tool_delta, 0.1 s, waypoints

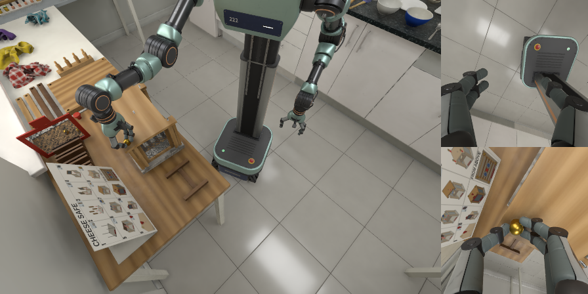R -378 696 440, 1 100 0, 27 0 96, 14, tips 0 -15 145, 12 16 146, -12 16 146. L 381 1003 711, 0 100 0, -92 0 39, 90, tips 0 54 145, 12 -53 147, -12 -53 147. Base. Camera 1734, -2 86 51, 100 2 0

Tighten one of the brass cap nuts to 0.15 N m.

R500500499500500496487t500503499i500498500m500499500 L500501500500500500499t500500501i500500500m500500500 B500500501
